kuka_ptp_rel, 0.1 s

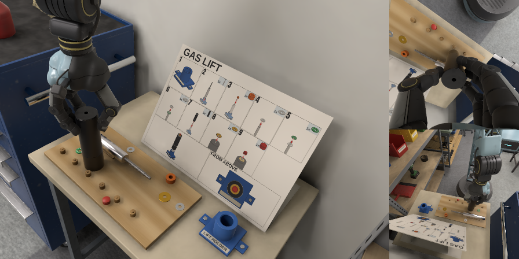R joints 22 41 29 113 -33 35 -96, 662 10 922, 0 0 -100, -58 82 0, 44, tips 0 -36 176, 30 13 178, 0 32 178, -30 11 177. Torso joints 562. Camera 414 -522 1393, 58 49 -65, 71 -69 11

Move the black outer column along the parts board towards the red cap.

PTP_REL {A1 0.47, A2 -0.47, A3 0.40, A4 0.04, A5 0.30, A6 0.44, A7 -0.40}
GRIP(29.4)
